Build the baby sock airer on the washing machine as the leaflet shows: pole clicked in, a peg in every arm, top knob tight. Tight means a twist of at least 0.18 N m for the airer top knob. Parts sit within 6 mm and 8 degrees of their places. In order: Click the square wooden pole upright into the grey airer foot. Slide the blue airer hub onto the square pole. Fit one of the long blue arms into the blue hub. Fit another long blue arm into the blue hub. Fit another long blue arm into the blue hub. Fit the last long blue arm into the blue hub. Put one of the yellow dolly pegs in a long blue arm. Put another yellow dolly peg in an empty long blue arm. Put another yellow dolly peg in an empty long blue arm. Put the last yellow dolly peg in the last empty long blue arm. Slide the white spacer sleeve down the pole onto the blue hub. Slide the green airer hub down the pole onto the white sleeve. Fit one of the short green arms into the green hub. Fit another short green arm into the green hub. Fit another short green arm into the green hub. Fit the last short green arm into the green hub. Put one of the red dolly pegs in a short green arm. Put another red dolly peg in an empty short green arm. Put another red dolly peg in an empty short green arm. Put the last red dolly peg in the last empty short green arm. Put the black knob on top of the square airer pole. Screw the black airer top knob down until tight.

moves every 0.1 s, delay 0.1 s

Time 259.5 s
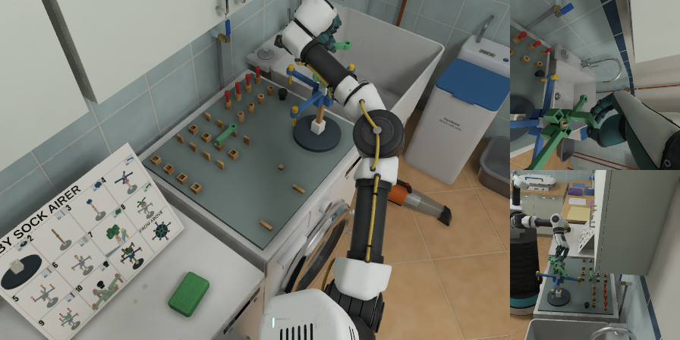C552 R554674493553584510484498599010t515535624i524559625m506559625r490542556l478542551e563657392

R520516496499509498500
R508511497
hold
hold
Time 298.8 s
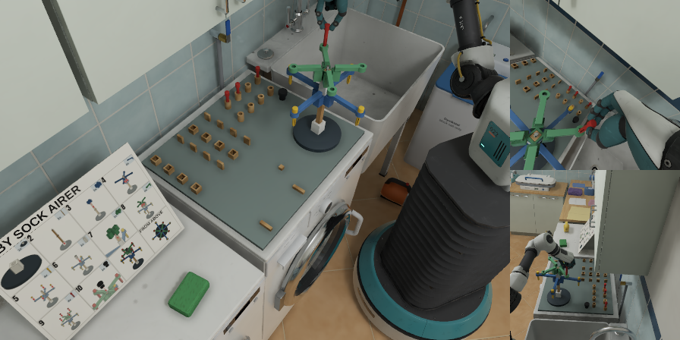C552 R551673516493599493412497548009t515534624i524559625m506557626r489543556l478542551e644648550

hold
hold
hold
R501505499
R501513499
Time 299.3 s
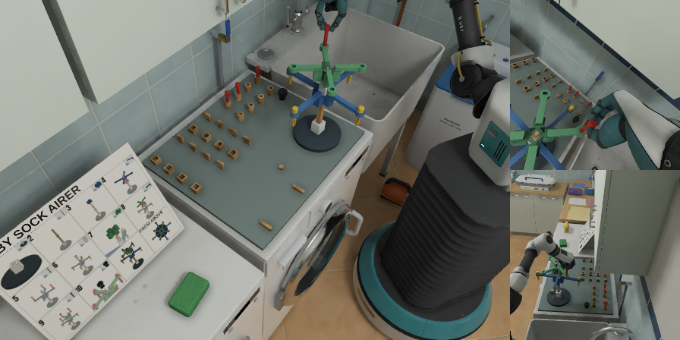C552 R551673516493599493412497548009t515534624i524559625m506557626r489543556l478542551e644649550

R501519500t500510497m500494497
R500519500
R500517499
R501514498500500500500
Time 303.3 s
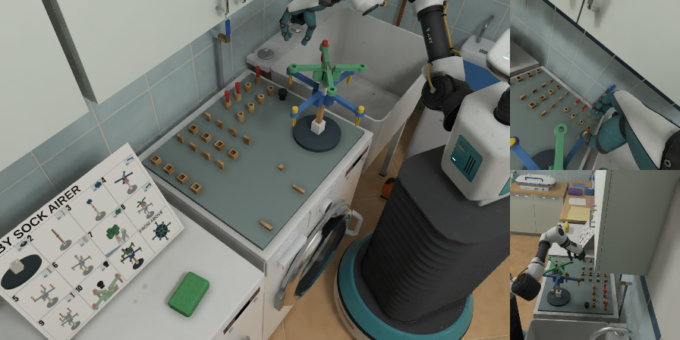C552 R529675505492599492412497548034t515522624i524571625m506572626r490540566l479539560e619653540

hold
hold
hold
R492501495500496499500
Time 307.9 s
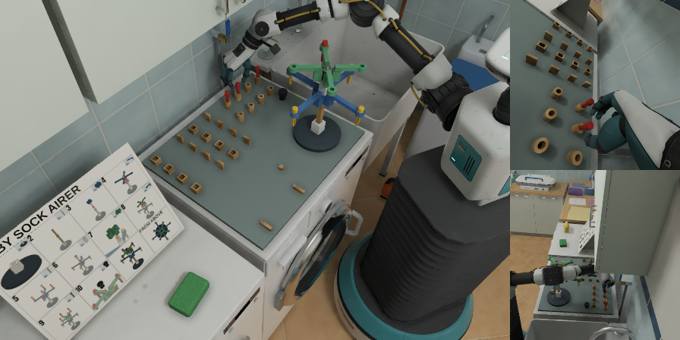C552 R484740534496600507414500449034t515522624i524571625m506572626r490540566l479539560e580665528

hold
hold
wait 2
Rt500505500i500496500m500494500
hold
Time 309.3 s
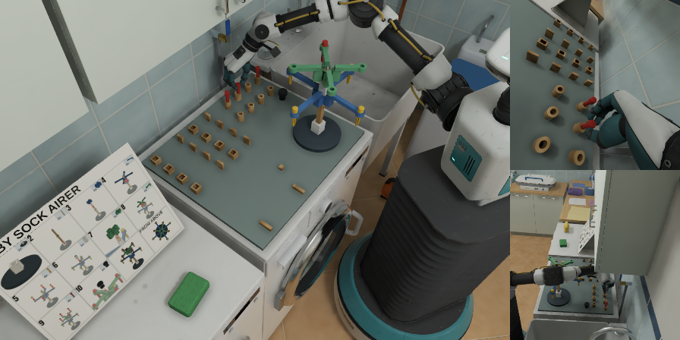C552 R485742534496600508414501449011t515532625i524559626m506557625r490540566l479539560e580666528

Rt500507498i499498499m500499499r500500498l500500499
Rt501512496i498496498m500497497r500500497l501500497
R503495499i499495498m500495497
R503489499t501511497i499492498m500494498r500500497l501501497
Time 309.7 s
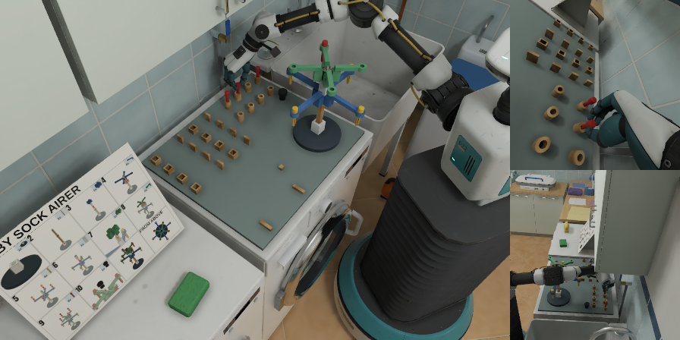C552 R485742534496600508414501449009t515534624i524559626m506556625r490540565l479539558e580666528

R503481499r500500497
R503475498r500500497l500500498
R504474498r500500497l500500498
R503475499
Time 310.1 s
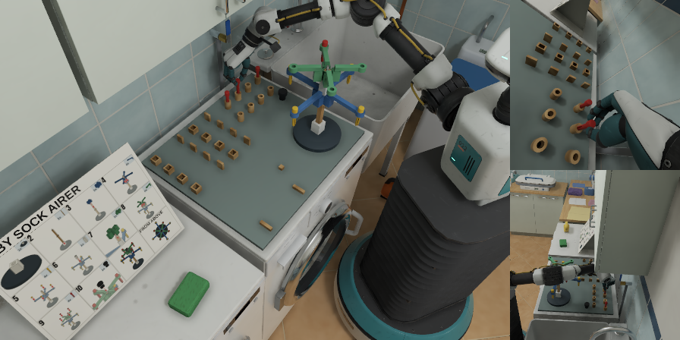C552 R484736534496600508414500449008t515534624i524558626m507555625r490540561l479540555e581664528

R503482499t501512496r500501497l500501498
R503490499
hold
Rr500501498l500501499
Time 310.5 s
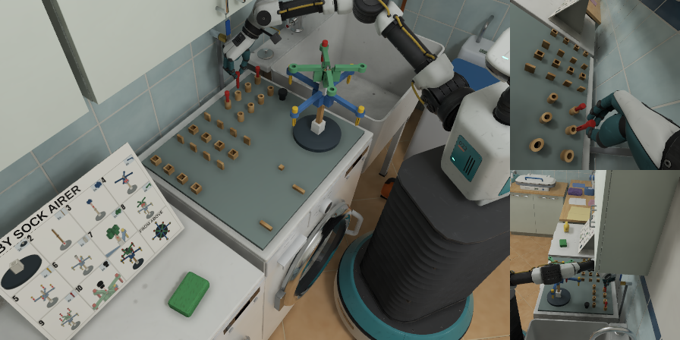C552 R484729534496600508414501449008t515534624i525558626m507555625r490541558l478540553e582662528

hold
R504497497
R506494488498501499500r500502499l500501499
R509492477496501498500
R513490463495501496500
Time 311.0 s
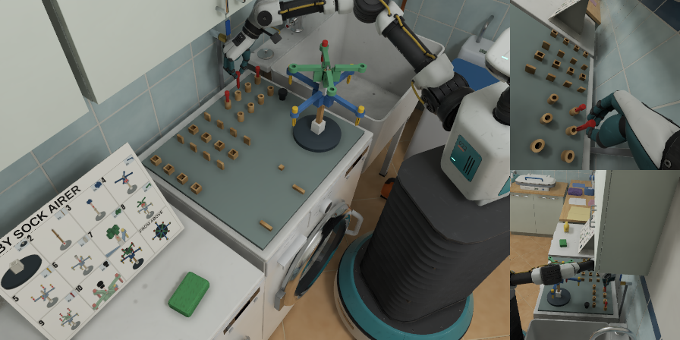C552 R485728533497600507414501449008t515534624i525558626m507555625r490542556l478542551e583662529

R516488453494500495500
R518487446494500495500
R519487446494501496500
R521487446494501497500
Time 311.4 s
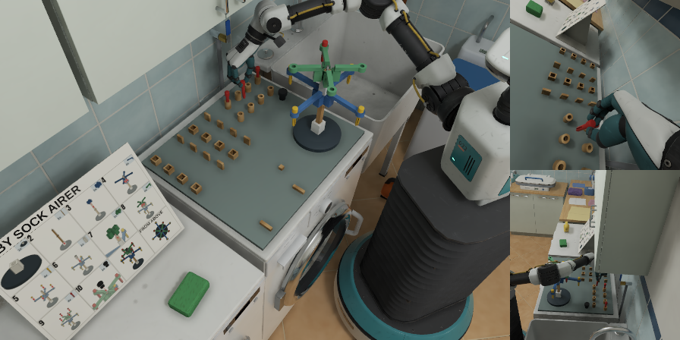C552 R490725516503600500414502450008t515534624i525558626m507555625r490543556l478542551e587658530

R522485448495501497500
R523483449496502498500
R523478452498504499500
R523468460499506500500
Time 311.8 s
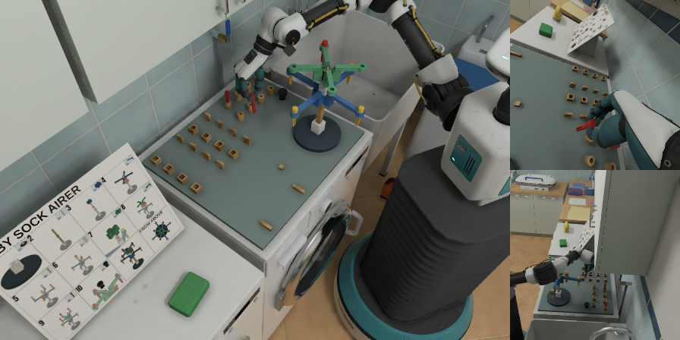C552 R498719494507600493413503451008t515534624i525558626m507555625r490543556l478542551e592654530

R522457470500508501500
R521449481501509502500
R520445491502510503500
R519444499502511503500
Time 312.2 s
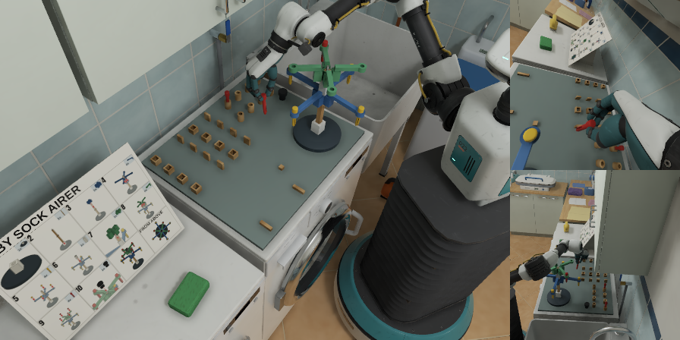C552 R507704481505600493408502461008t515534624i525558626m507555625r490543556l478542551e600643527

R519444504502512503500
R521445507502513504500
R524447510503513504500
R529455515504513503500
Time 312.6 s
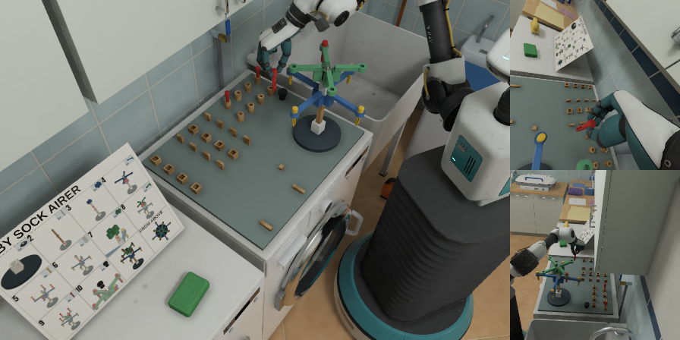C552 R514682483499600496403498477008t515534624i525558626m507555625r490543556l478542551e613634522

R531465518504514501500t502511497i498493497
R528481517504512499500
R520494513504508498500
R511501507503504498500
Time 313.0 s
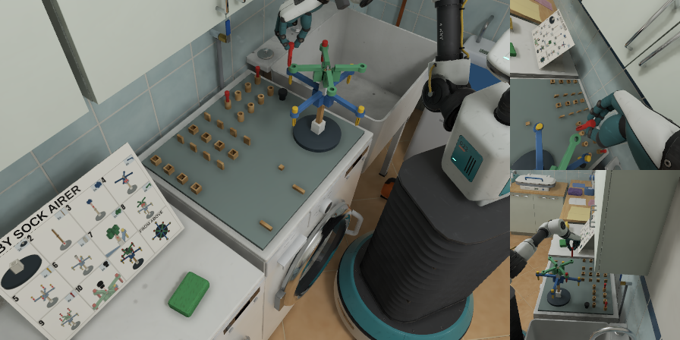C552 R525668490496600502400496495008t516534624i524558626m507555625r490543556l478542551e625632523

hold
hold
hold
hold
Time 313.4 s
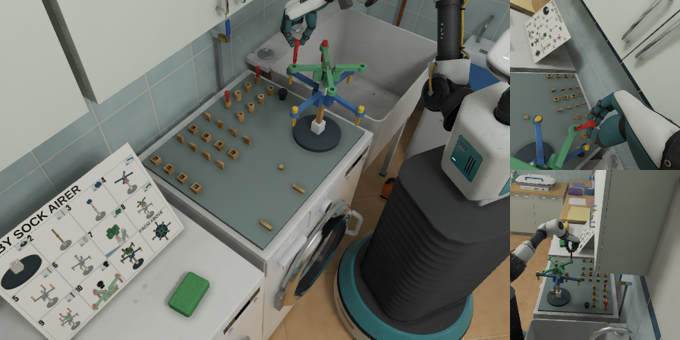C552 R528668492497600504400498499008t516533624i524558625m507555625r490543556l478542551e627633525

hold
hold
R499499499
hold
hold
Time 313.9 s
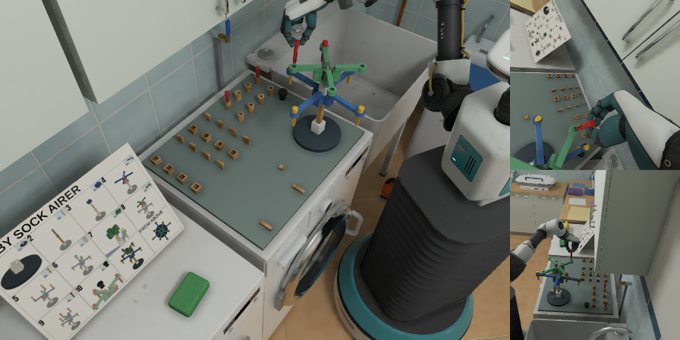C552 R528669492498600504400498498008t516533624i524558625m507555625r490543556l478542551e626633524

hold
R501499499499500499500
R501501500
R501503500499500499500
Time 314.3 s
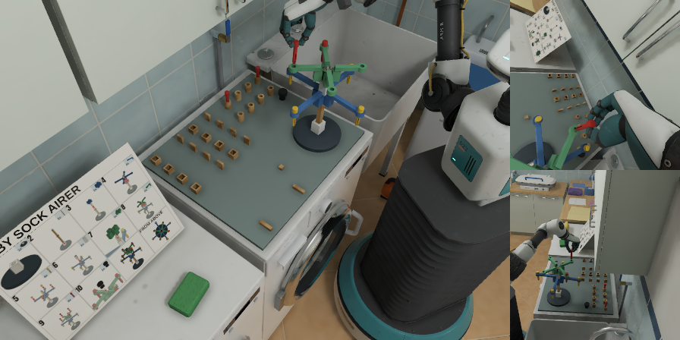C552 R527669492499600503400499498008t516533624i524558625m507555625r490543556l478542551e626633524

R501504499
R501504499
R501504499
R501504499
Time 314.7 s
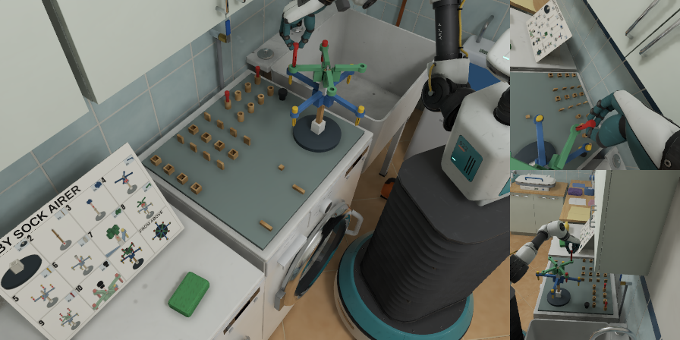C552 R527671492499600503400499498008t516533624i524558625m507555625r490543556l478542551e625635526

R501504498
R501502499
hold
hold
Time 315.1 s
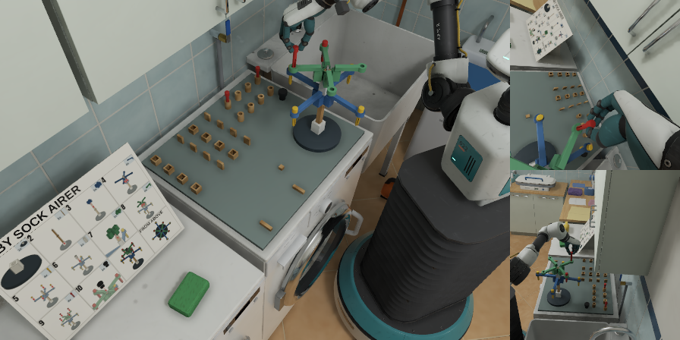C552 R527673492499600503400499499008t516533624i524558625m507555625r490543556l478542551e624637528

hold
R501505498
R501513498
R500518499
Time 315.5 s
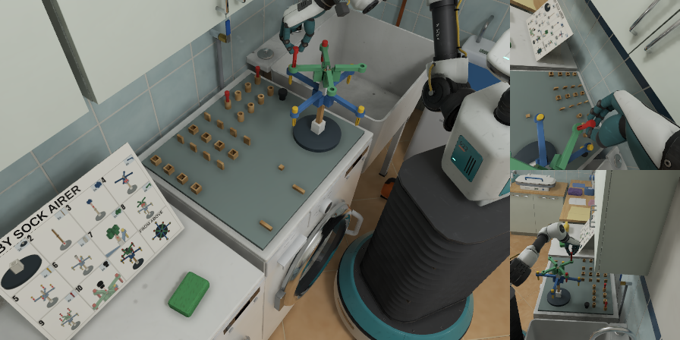C552 R527675492499600503400499498008t516533624i524558625m507555625r490543556l478542551e624638529

R500519500
R501517499500500499500t500511497
R501514498
R501510498
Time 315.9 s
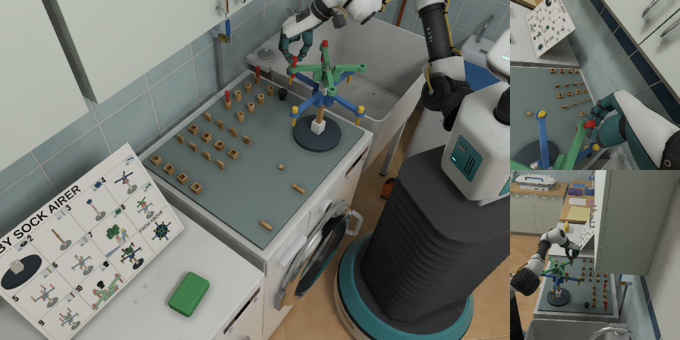C552 R527683492500600502400500498008t516533624i524558625m507555625r490543556l478542551e618649537

R501507498
hold
hold
hold
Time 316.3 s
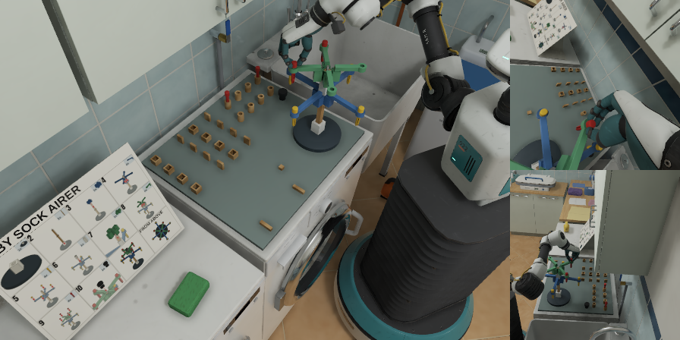C552 R527686492500600503400500498008t516533624i524558625m507555625r490543556l478542551e615654540

Rt500509497i499495498m499497498
R501497499t500503499i500498499m500499499
Rt500499500i500501500m500501500
R501495499t500497500i500503500m501503500
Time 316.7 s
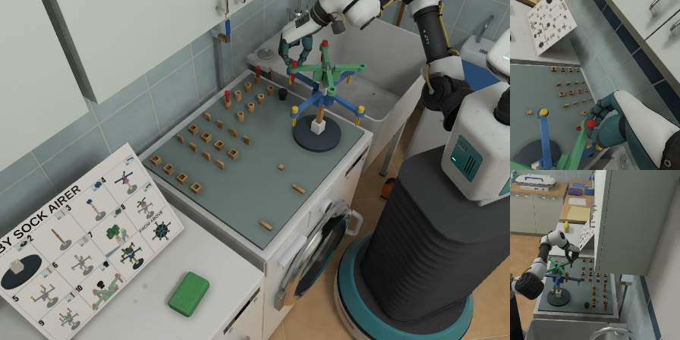C552 R527686492500600503400500498010t515533624i525559625m506556625r490543556l478542551e615654540

R501488499t500495500i500505500m500505500
R500482497499501500500t500487500i499513500m500517500r500498504l501498503
R498484488497503498500t500491500i499510500m500514500l501497505
R493492478495506495500t500496500m500508500r500498506l500499503
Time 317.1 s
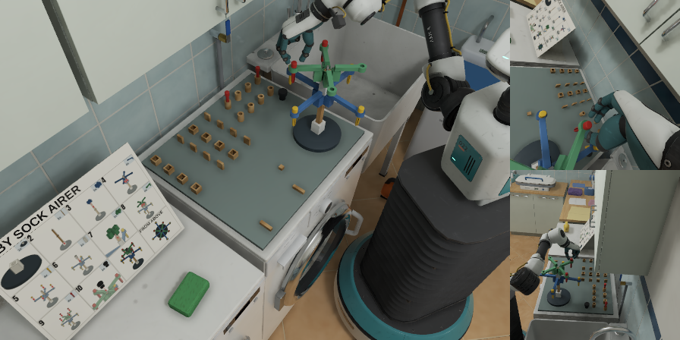C552 R527681492500600502400500499030t515524625i524568626m507567625r490542558l478541553e618648537

R483511474494508492500l501498503
R473529476494508490500r500500504l501499503
R468542485495506490500r500500502l501499503
R466547493496505491500r500500502
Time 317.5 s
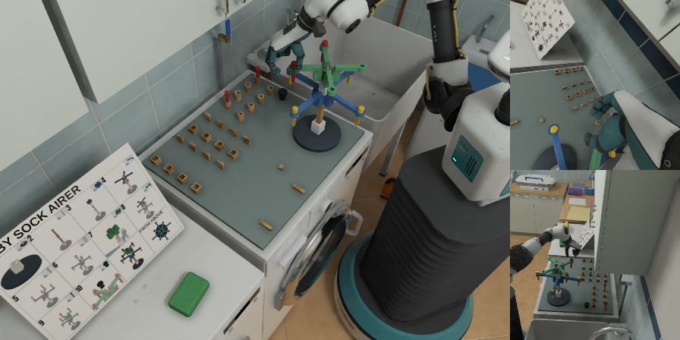C552 R520688482512599494401513509034t515522625i523571625m507571625r490541563l479539557e615630519

R468547500496505492500r500500502l500500501
R470547503497506493500l500500501
R470546506498506494500
R469544510498506495500l500501501
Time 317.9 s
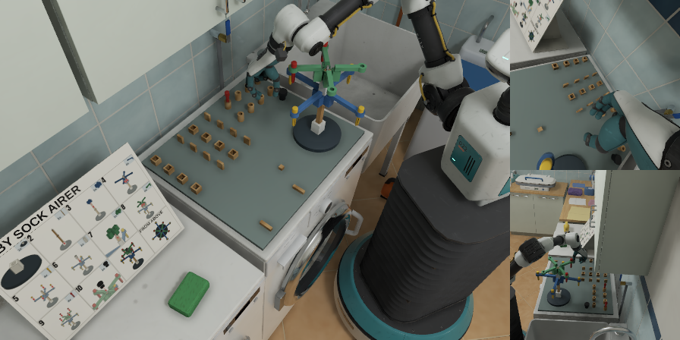C552 R507708482523596488404525515034t515522625i523571625m507571625r490541566l479538559e596632510

R466540517499507496500
R465533525500508498500r500499500
R467523535500508500500
R470513542501508502500
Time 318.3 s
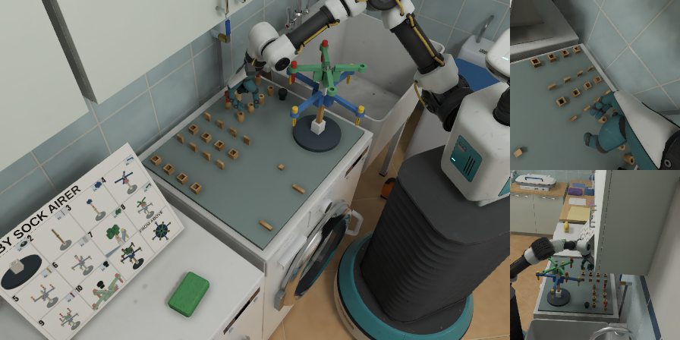C552 R493724489527595484408531524034t515522625i523571625m507571625r490540566l479539560e580640503

R474507548501509503500
R477504551501509505500
R481503551501509506500
R484502548501508506500
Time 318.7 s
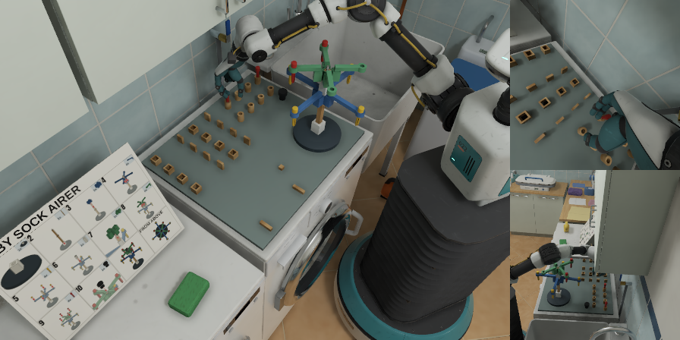C552 R481728509521596481410527535034t515522625i523571625m507571625r490540566l479539560e572649505

R488500538501507505500
R492499527501506504500
R497499513501504503500
hold
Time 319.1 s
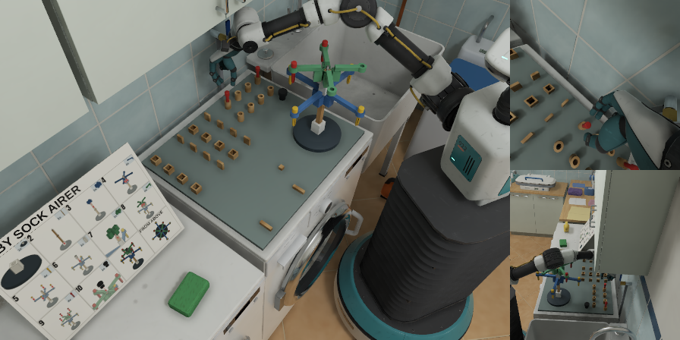C552 R475729523514597480412521543034t515522625i523571625m507571625r490540566l479539560e569656509

R503498500
hold
hold
R502498499
R502499499
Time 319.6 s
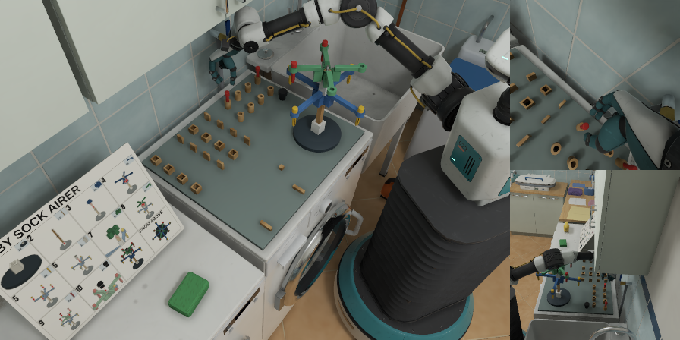C552 R475729524513597480413521544034t515522625i523571625m507571625r490540566l479539560e570656509

R502507499
R503516499
R503521499
R502520499
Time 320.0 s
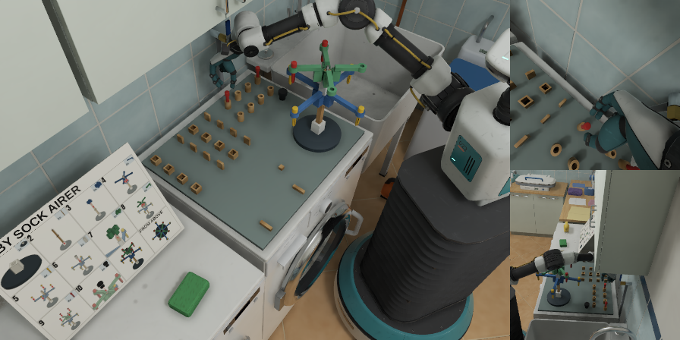C552 R475734524513597480413521544034t515522625i523571625m507571625r490540566l479539560e569658509

R502518499
R503514499
R503508499
hold
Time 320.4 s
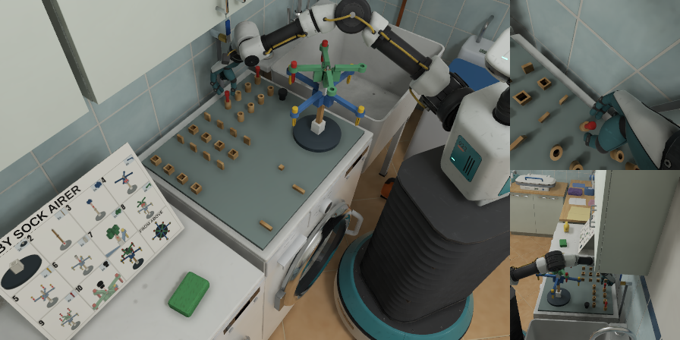C552 R475741524513597480413521544034t515522625i523571625m507571625r490540566l479539560e567661510

hold
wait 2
R503497499
R504497499
hold
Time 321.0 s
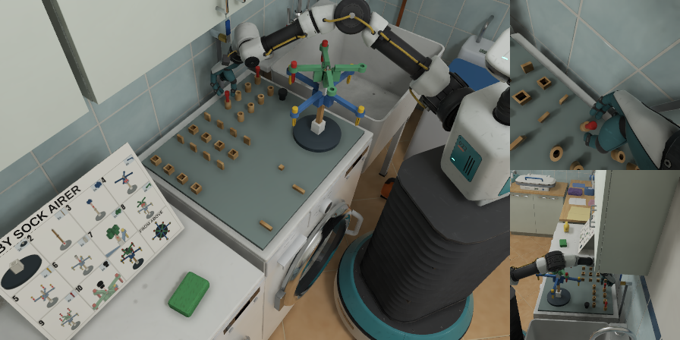C552 R475742524513597480413520544034t515522625i523571625m507571625r490540566l479539560e567661510

hold
R503498499
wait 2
Rt500506500i500495500m500495500
hold
Rt499505500i500495500m500495500
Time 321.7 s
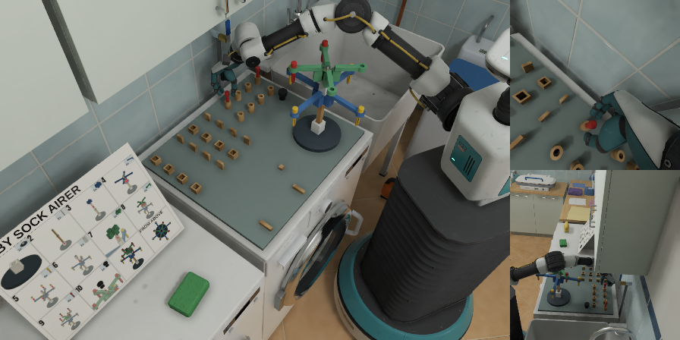C552 R476741524513597480413520544032t516524625i523570625m507570625r490540566l479539560e567661510

Rt499505500i500495500m500495500
Rt500505500i500495500m500495500
Rt500505500i500495500m500495500
Rt500505500i500495500m500495500
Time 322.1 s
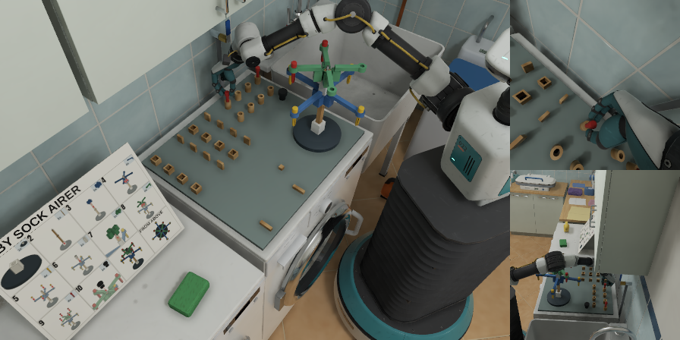C552 R476741524513597480413521544018t515531625i524563625m507563625r490540566l479539560e567661510

Rt500505500i500495500m500495500
Rt500500499i500494500m499500500
Rt500505498i500498499m500498499
Rt501511497i499498498m500496498r500501498l500500498
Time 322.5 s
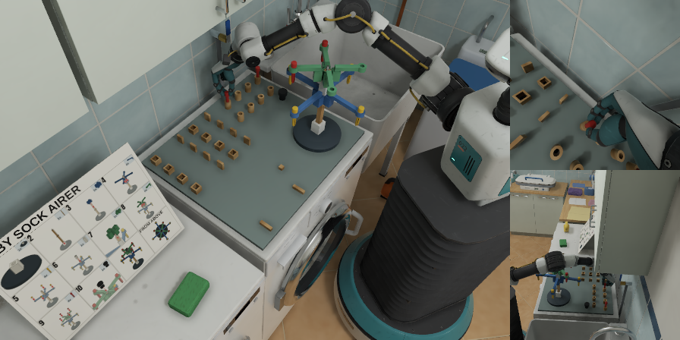C552 R476741524513597480413520544012t515532625i524559626m506560626r490540566l479539560e567661510

Rr500500497
R503494499t501509498i499497499r500500497l501500497
R503488499i499495499r500500497
R503480499r500500497l501501498
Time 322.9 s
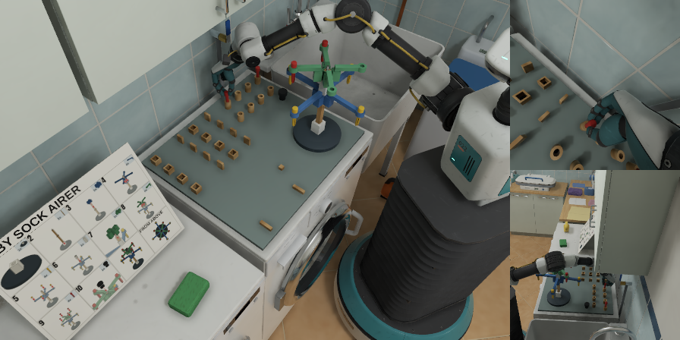C552 R476741524513597480413521544010t515535624i524560625m507560625r490540563l479539557e568661510

R503472499r500500497l500500498
R505471494500500499500
R510476484500500496500r500500497l500500498
R515483471499499494500
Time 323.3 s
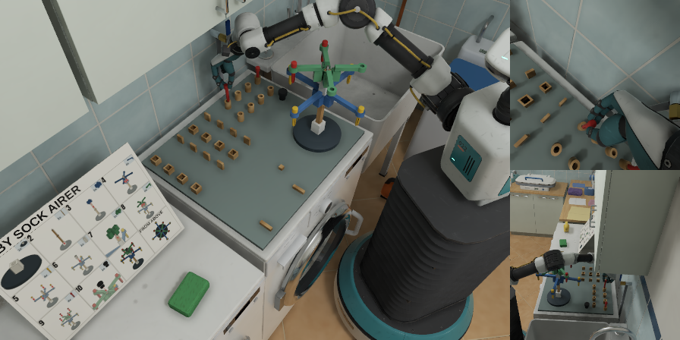C552 R476732523513597480413521544010t515535625i524559626m507560625r491540560l479540555e570657510

R520490459499499493500r500501498l500501498
R524493452499499492500t501509497i499495498m499495498l500501498
R528493451498500493500t501510497r499501499
R531490453498500495500t501511496i499494498m500494497r499501499l500501499
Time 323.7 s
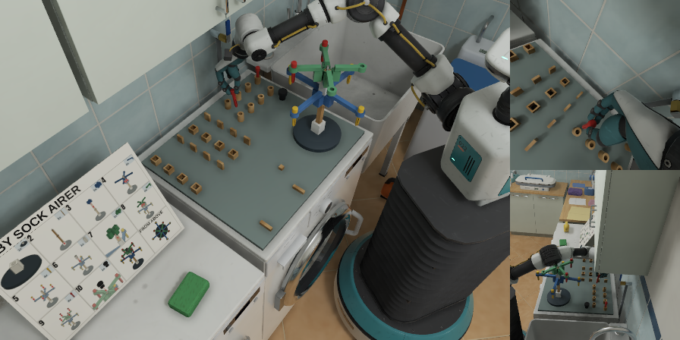C552 R483728508522595479415529543010t515535625i524559626m506560625r491541557l479541552e573650506

R535488457498500496500
R537483462498500497500r500502499
R539476469498500499500
R537466477498501501500
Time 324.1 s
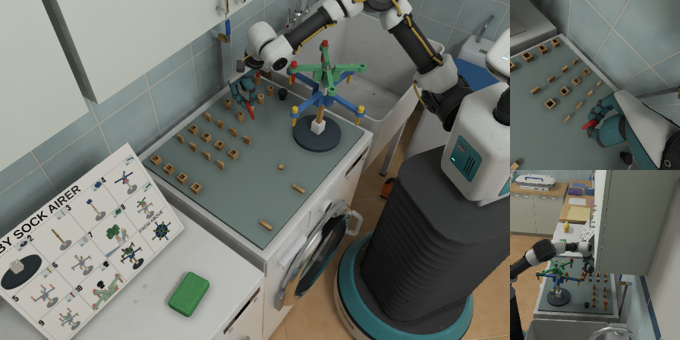C552 R496724491528593477417535543010t515535624i524559625m507559625r490542556l478542551e580641505

R532457488498502502500
R524450497498503504500
R516446504498504504500
R512444509498504505500
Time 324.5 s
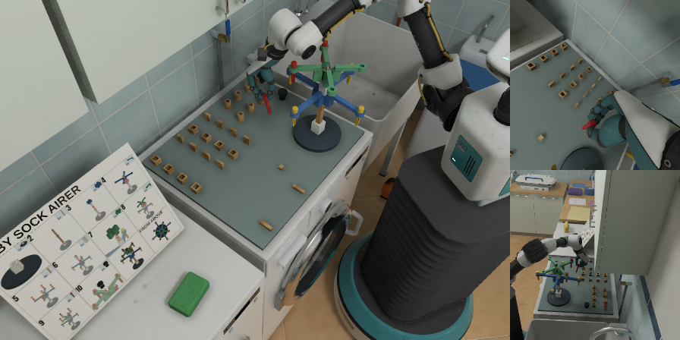C552 R509708485524594475417533544010t515535624i524559625m507559625r490543556l478542551e594634511

R511444513499503506500
R513446515500503506500
R515446516501504507500
R519449517501504507500
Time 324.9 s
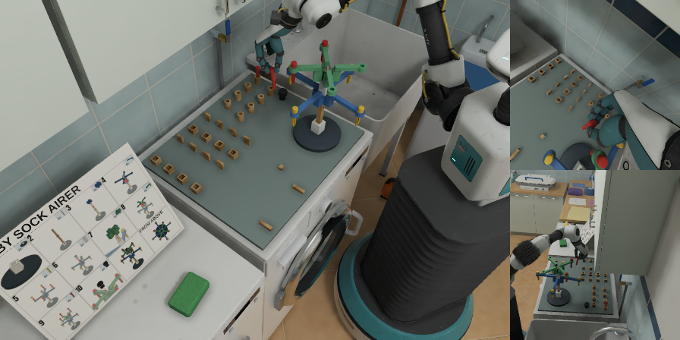C552 R513686490515595472417527548010t515535624i524559625m507559625r490543556l478542551e606630514

R524451519501505506500
R532459519502505504500
R542469515503504501500
R549480509503504498500
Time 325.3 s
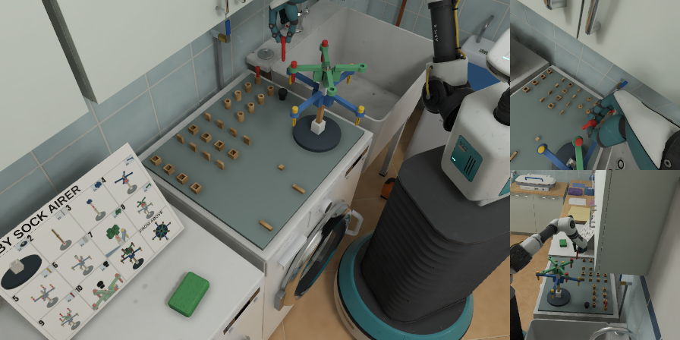C552 R521668498504596473418519554010t515535624i524559625m507559625r490543556l478542551e618630519

R551489505503503496500
R545495502503503495500
R534498501502502496500
R521499500501501497500
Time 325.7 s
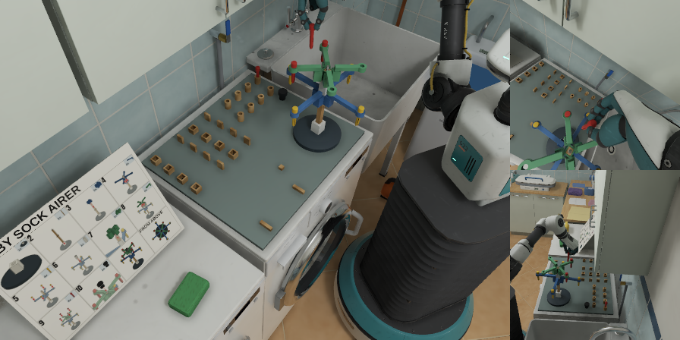C552 R540662501506597476421519559010t515535624i524559625m507559625r490543556l478542551e632633525

hold
hold
hold
hold
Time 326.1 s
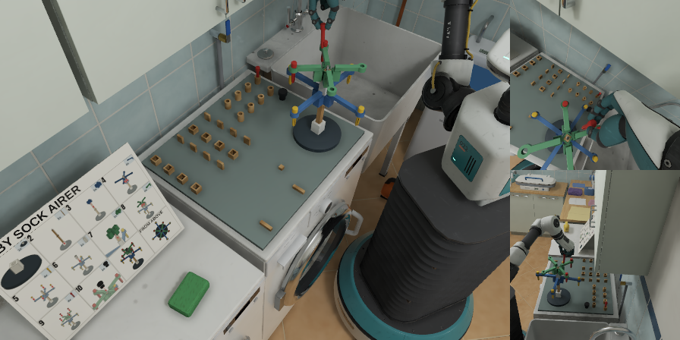C552 R546663502508597477422521560010t515535624i524559625m507559625r490543556l478542551e635634526

hold
hold
R500499499
R499499498
hold
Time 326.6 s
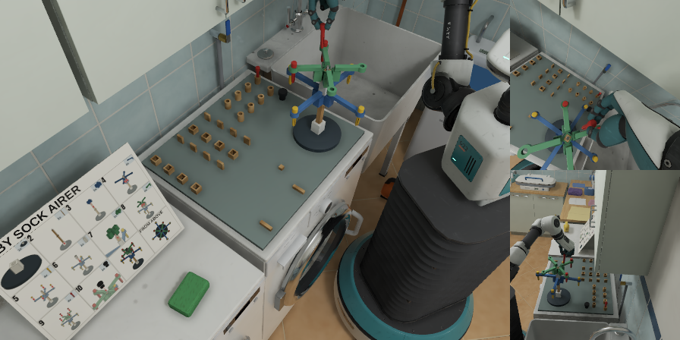C552 R546663502509597477422521560010t515535624i524559625m507559625r490543556l478542551e635634526

hold
hold
B499501500
B493505500
B483514500
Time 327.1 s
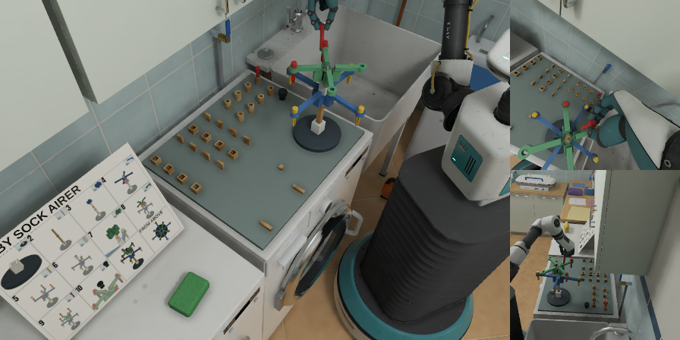C552 R545663502509597477422521560010t515535624i524559625m507559625r490543556l478542551e635634525

B472523500
B464530499
B461532499
B463531499
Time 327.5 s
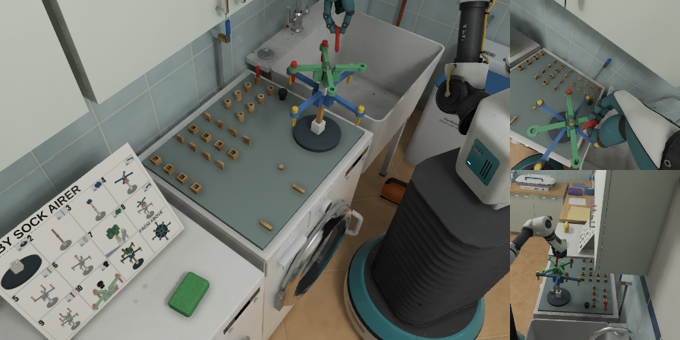C552 R559663497509597477423521560010t515535624i524559625m507559625r490543556l478542551e649634521

B470524500
B480516500
hold
Rt501510498
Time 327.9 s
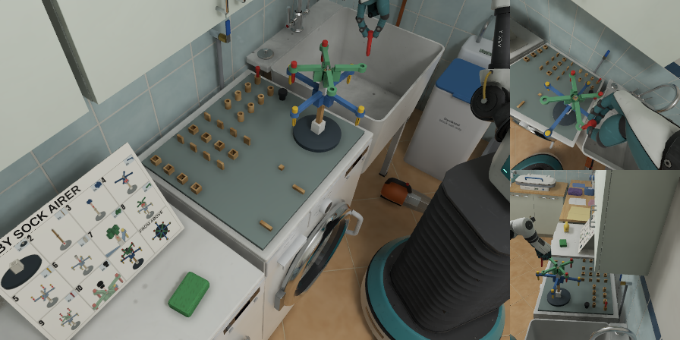C552 R577662492508597477422520560010t515535624i524559625m507559625r490543556l478542551e664635517

hold
hold
hold
hold
